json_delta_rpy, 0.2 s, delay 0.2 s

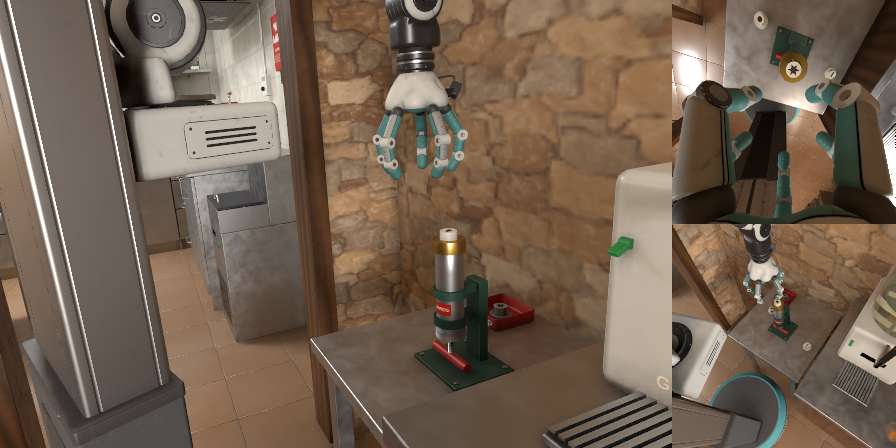R 403 -152 1112, 0 0 -100, -84 -54 0, 90, tips 0 -53 146, 50 -17 146, 31 42 146, -31 43 146, -50 -16 146. Base. Camera -219 -647 1224, 63 73 -25, 74 -67 -8

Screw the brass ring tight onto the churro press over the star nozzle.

{"arm": {"position": {"x": -0.9, "y": 0.1, "z": 0.1}}}
